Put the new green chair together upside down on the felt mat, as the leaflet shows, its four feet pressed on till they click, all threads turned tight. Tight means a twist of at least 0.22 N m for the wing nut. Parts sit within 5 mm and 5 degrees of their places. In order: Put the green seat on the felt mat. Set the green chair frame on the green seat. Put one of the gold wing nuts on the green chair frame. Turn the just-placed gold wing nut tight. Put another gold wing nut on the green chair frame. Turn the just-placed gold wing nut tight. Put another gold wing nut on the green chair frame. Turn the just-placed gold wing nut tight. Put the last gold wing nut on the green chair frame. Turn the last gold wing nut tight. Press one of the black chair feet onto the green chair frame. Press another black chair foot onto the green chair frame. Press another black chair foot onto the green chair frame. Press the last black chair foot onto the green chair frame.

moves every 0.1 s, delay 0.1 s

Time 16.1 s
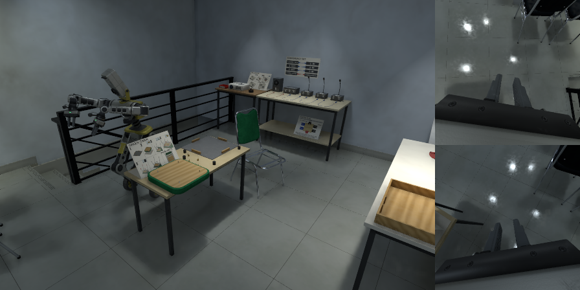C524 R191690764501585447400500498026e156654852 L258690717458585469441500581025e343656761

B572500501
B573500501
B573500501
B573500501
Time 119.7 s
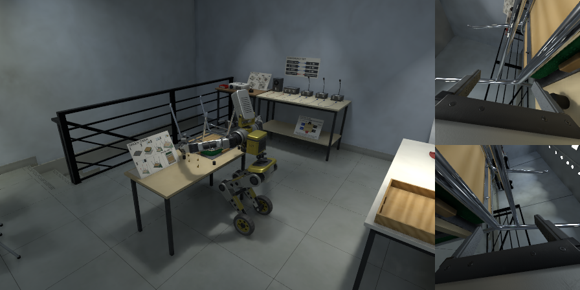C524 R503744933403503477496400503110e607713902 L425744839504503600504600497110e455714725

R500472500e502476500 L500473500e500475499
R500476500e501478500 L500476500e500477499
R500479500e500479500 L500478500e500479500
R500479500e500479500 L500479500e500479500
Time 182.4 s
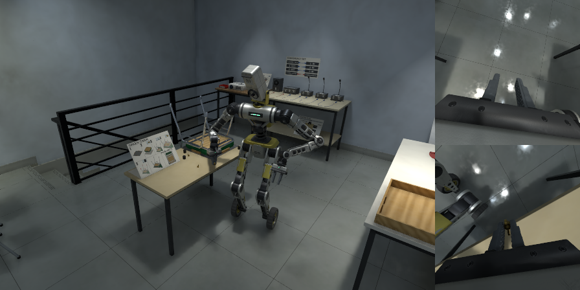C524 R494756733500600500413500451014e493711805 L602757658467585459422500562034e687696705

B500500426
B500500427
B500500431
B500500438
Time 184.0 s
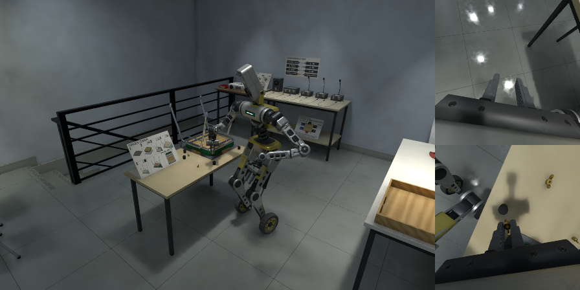C524 R492752777503600498400503496014e518710843 L555757662453585477456500590034e652696669

R533466524494520487500e511469539
R532475534497523487500e528472539
R526487541501525489500e542478534
R519496548504525491500e553482527
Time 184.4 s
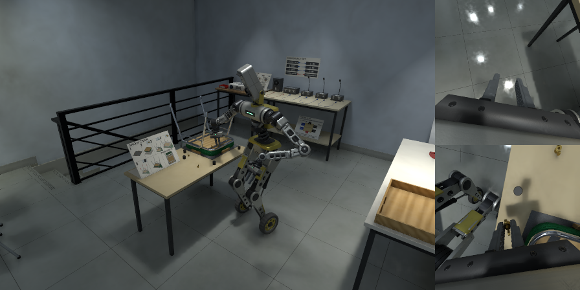C524 R506740792519597487407522531014e528695863 L555757662453585477456500590034e652696669

R512504556506524494500e560485520
R505509562507523496500e559486512
R499511563508521498500
R494512563508518500500
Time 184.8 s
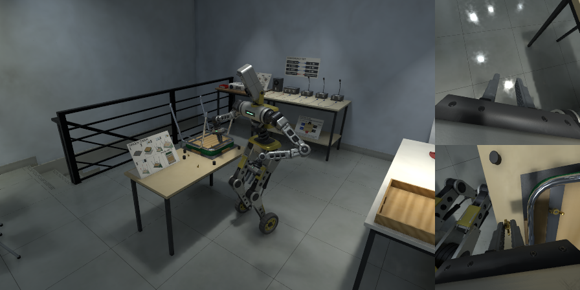C524 R509742814521597488423524559014e548690868 L555757662453585477456500590034e652696669

R490512563507516501500e531499495
R488511563507514502500e523506492
R486511562506513502500e513503495
R484510562505512502500e504503497
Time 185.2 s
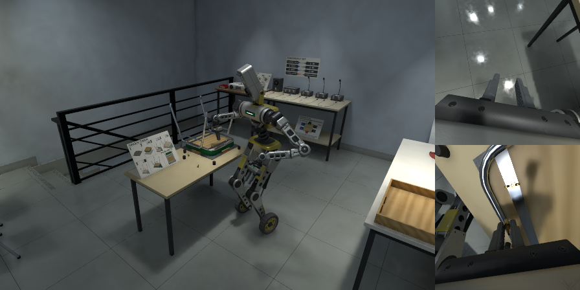C524 R504747841517598493439517577014e562688867 L555757662453585477456500590034e652696669

R482509562505510503500e499510495
R481508561505509504500e493508497
R480507560504509504500e487500503
R479506560504508504500e481497506
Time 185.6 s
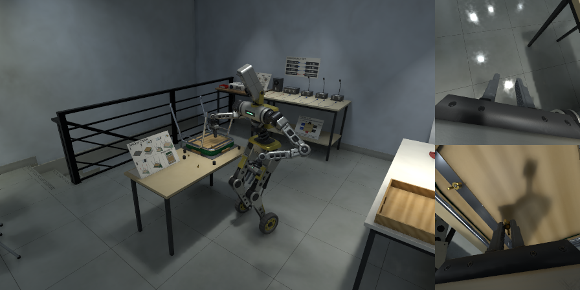C524 R495750867512599496451509587014e561691866 L555757662453585477456500590034e652696669

R478504559503507504500e477497506
R476503559503506504500e472495506
R476503559503505505500e467493506
R477502554502505504500e465492504
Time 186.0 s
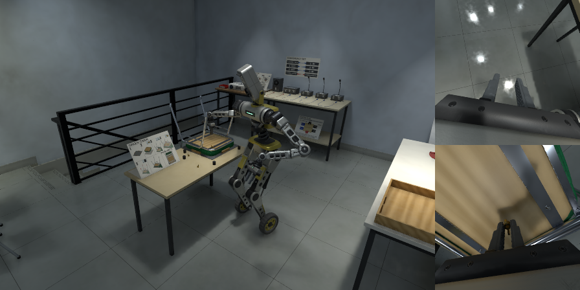C524 R484752893506600498460504592014e551689869 L555757662453585477456500590034e652696669

R480501547502504504500e464491503
R485501535502502503500e471492501
R492501521
R497500511
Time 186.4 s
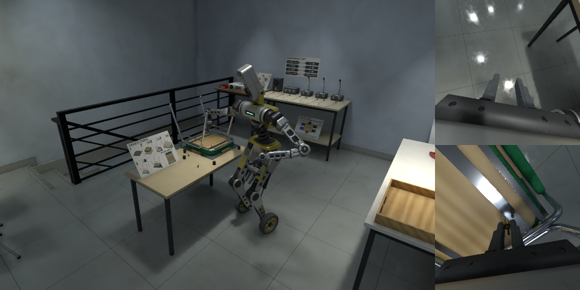C524 R476752910500600500464500593014e535685870 L555757662453585477456500590034e652696669

R500500504500501500500
hold
R501501501500500500500
R500500501
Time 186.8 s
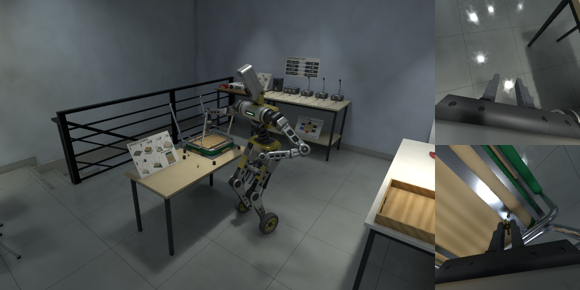C524 R476752912500600500465500594014e533684870 L555757662453585477456500590034e652696669

R500500500
R500505500
R500514501
R499517502
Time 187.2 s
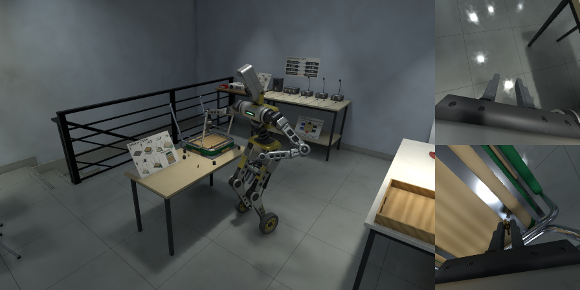C524 R476754912500600500465500594014e532684870 L555757662453585477456500590034e652696669

R499514501
R499511500
R500511500
R500508500
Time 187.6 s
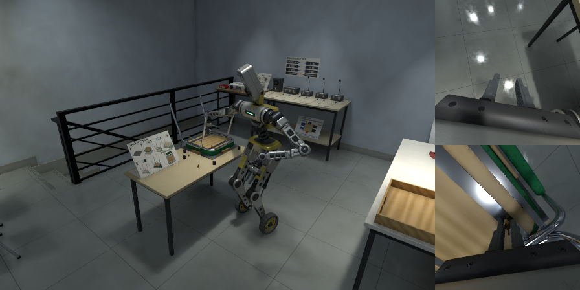C524 R475760912500600500465500594014e529686868 L555757662453585477456500590034e652696669

hold
hold
R500502500500503500500
R500502500500518500500
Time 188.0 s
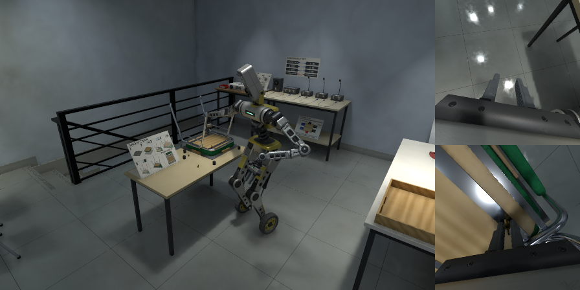C524 R475761912500600500465500594014e528687868 L555757662453585477456500590034e652696669

R500502500500534500500
R500502500500541500500e499505497
R500502500500542500500
R500502500500542500500
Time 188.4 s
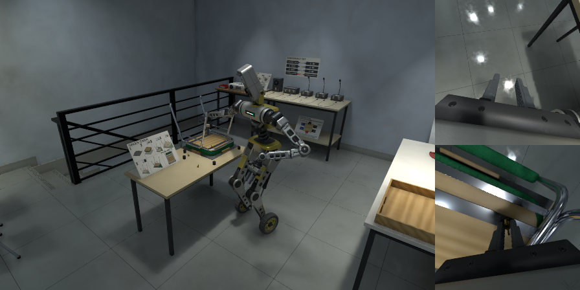C524 R475761912500600500514500599014e528688867 L555757662453585477456500590034e652696669

R500502500500539500516
R500502500500525500500
hold
hold
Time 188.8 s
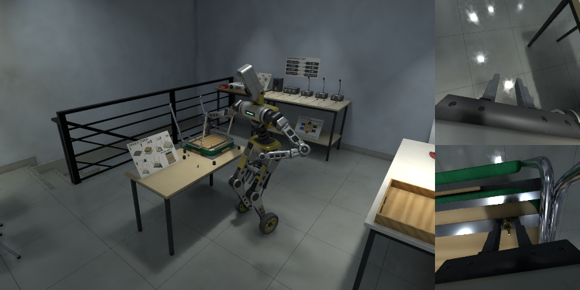C524 R475762912500600499556500583030e528689866 L555757662453585477456500590034e652696669

R500499500
R498495498
R498491495e507503500
R504494492500498500500
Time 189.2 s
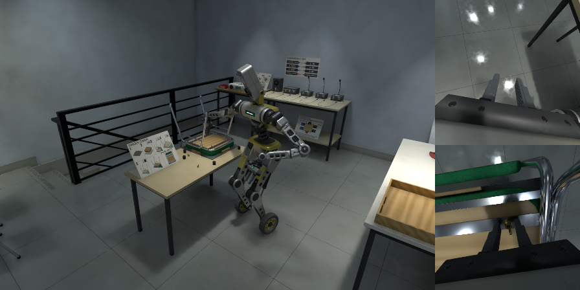C524 R475760912500600500556500583030e528688867 L555757662453585477456500590034e652696669

R509498491500496500500
R506500489500495500500
R500500487500494500500
R495500488500494500500
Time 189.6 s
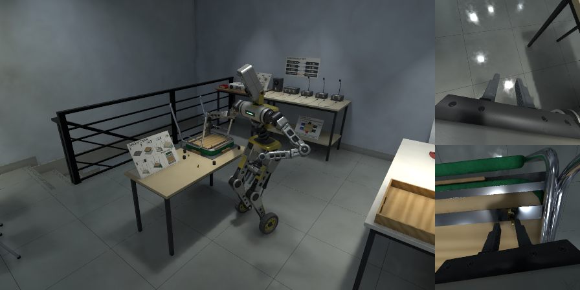C524 R477759907500600500551500586030e535691867 L555757662453585477456500590034e652696669

R490500489499495500500
R487500494499495500500
R485500502500494501500
R485500506500494501500
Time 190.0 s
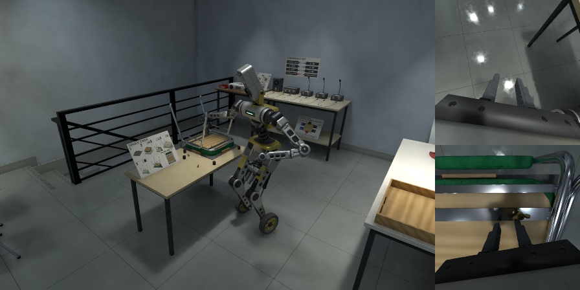C524 R474759904501600500544500590030e534691867 L555757662453585477456500590034e652696669

R483500508500494501500
R485500511500493502500
R496501513500494501500
R505500513501494501500
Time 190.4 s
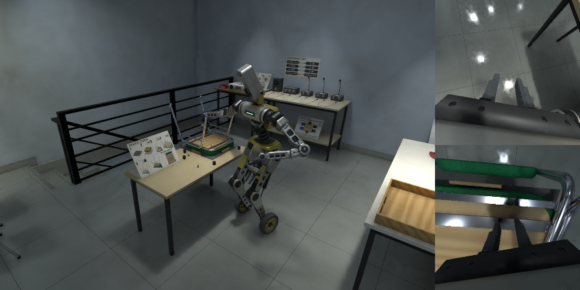C524 R469759908501600499536501593029e526688866 L555757662453585477456500590034e652696669

R509499512501494501500
R514500507501495500500
R516501501501495499500
R518501497500495499500
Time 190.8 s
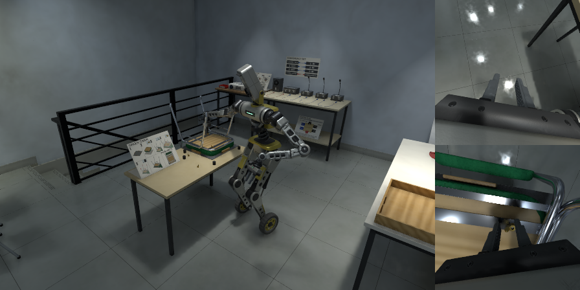C524 R473759911499600500528500596030e527687867 L555757662453585477456500590034e652696669

R518501494500495499500
R513500490500495500500
R505500487500495500500
R499500487499495500500e507506497
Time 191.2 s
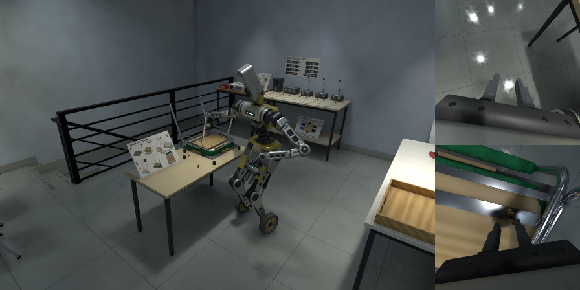C524 R479759908500600501520499598030e537689868 L555757662453585477456500590034e652696669

R495500487499494500500
R489500491499494500500
R486500497500495500500
R484500501500495500500
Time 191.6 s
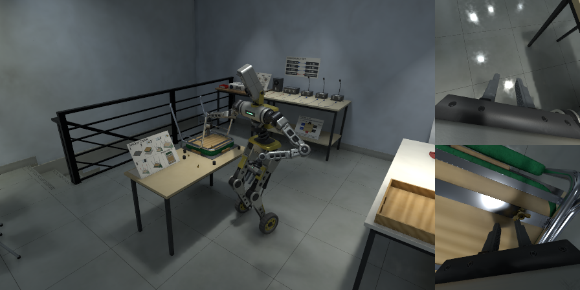C524 R476759904501600500511500599030e536690867 L555757662453585477456500590034e652696669

R482500503500494501500
R483500506500493502500
R493500512500494501500
R500500514500495501500
